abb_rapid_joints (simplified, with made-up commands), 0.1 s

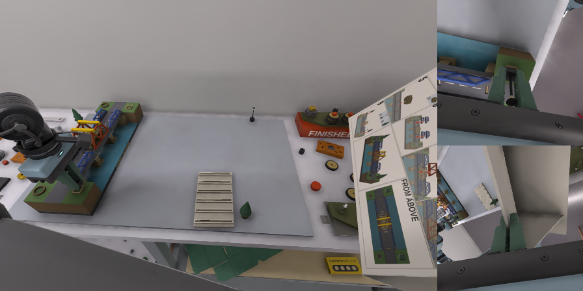R joints 128 62 -83 79 -56 102 -146, 479 -365 1256, 6 51 -86, -7 -86 -51, 3. L joints 80 92 -73 123 -93 81 -48, 328 452 966, 0 -2 -100, -98 -20 0, 14. Torso joints 480. Base. Head 15 46. Camera 138 21 1402, 67 18 -72, 26 -97 0
T_ROB_R: MoveAbsJ [127.7,62.1,-82.9,79.4,-56.2,101.5,-146.0], v10, fine, tool0;
T_ROB_R: g_MoveTo 2.7;
T_ROB_L: MoveAbsJ [80.0,92.2,-73.3,122.6,-93.4,80.9,-47.6], v10, fine, tool0;
T_ROB_L: g_MoveTo 14.3;
Set_torso [479.9];
Set_base [0.0,0.0,0.0];
Set_head [15.0,46.0];

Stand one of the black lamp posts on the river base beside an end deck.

T_ROB_R: MoveAbsJ [127.7,62.2,-82.9,79.4,-56.1,101.5,-146.0], v10, fine, tool0;
T_ROB_R: g_MoveTo 3.3;
T_ROB_L: MoveAbsJ [79.2,93.8,-73.9,122.6,-93.5,79.3,-48.6], v100, fine, tool0;
T_ROB_L: g_MoveTo 9.7;
Set_base [0.0,-0.1,0.0];
